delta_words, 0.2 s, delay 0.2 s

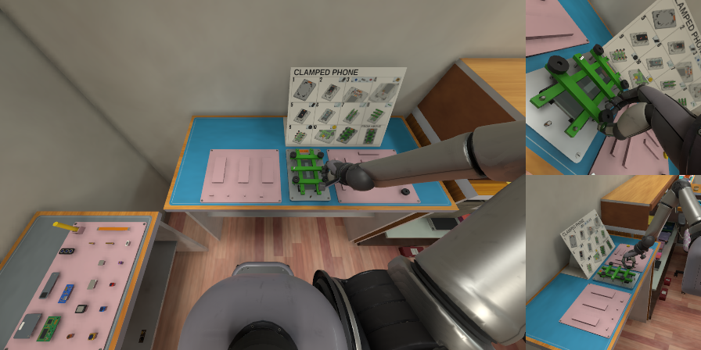R 228 547 314, 0 100 0, -2 0 100, 23, tips 12 20 105, 20 55 105, 6 55 105, -8 35 47. Base. Head 0 59. Camera 602, 0 86 52, 100 0 0

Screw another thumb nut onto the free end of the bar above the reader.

R near 2 ccw 54 open 8t500498500i500505500m500505500r500498505
